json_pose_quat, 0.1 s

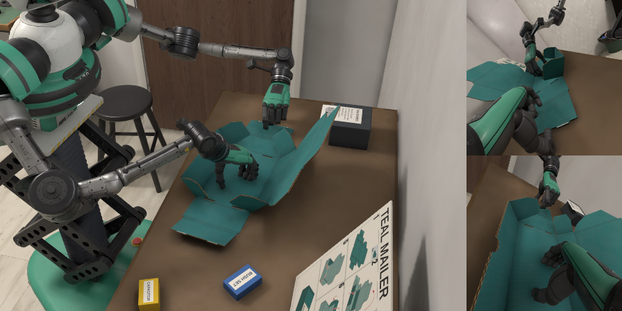R 536 -8 17, 0 0 -100, 51 86 0, 52, tips 15 10 124, 20 75 124, 4 78 124, -12 80 122, -28 82 109. L 557 248 8, 2 -31 -95, -7 95 -31, 31, tips 16 -15 107, 16 -77 108, 6 -43 74, -10 -40 66, -22 -39 59. Base. Camera 870 -901 861, -27 73 -63, 94 33 -2
{"right": {"position": [0.536, -0.008, 0.017], "rotation": [0.001, 0.265, 0.964, -0.001], "gripper": 0.052, "thumb": [0.015, 0.010, 0.124], "index": [0.020, 0.075, 0.124], "middle": [0.004, 0.078, 0.124], "ring": [-0.012, 0.080, 0.122], "little": [-0.028, 0.082, 0.109]}, "left": {"position": [0.557, 0.248, 0.008], "rotation": [0.006, -0.035, 0.987, -0.159], "gripper": 0.031, "thumb": [0.016, -0.015, 0.107], "index": [0.016, -0.077, 0.108], "middle": [0.006, -0.043, 0.074], "ring": [-0.010, -0.040, 0.066], "little": [-0.022, -0.039, 0.059]}, "base": [0.000, 0.000, 0.000]}

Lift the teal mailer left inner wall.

{"right": {"position": [0.534, -0.009, 0.002], "rotation": [-0.002, 0.264, 0.965, -0.003], "gripper": 0.037, "thumb": [0.015, 0.018, 0.124], "index": [0.021, 0.077, 0.125], "middle": [0.004, 0.078, 0.125], "ring": [-0.012, 0.079, 0.122]}, "left": {"position": [0.557, 0.241, 0.013], "rotation": [0.005, -0.035, 0.981, -0.189], "gripper": 0.016, "thumb": [0.017, -0.018, 0.105], "index": [0.016, -0.077, 0.107], "middle": [0.006, -0.043, 0.075], "little": [-0.021, -0.039, 0.059]}}
